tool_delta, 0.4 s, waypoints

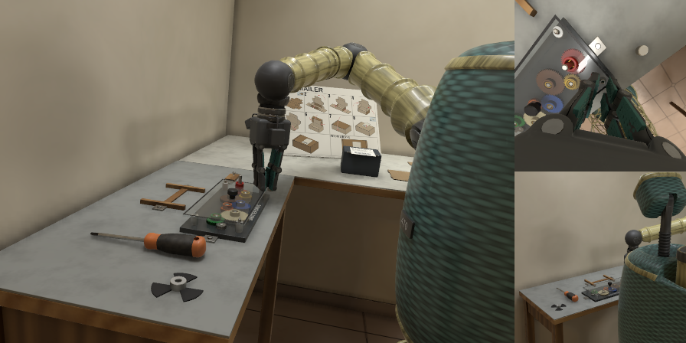R 41 242 859, 1 100 0, 94 -1 35, 15. Base. Camera 293, 2 25 97, 100 -9 0

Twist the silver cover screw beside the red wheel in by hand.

R505510500500501406500 B500500500
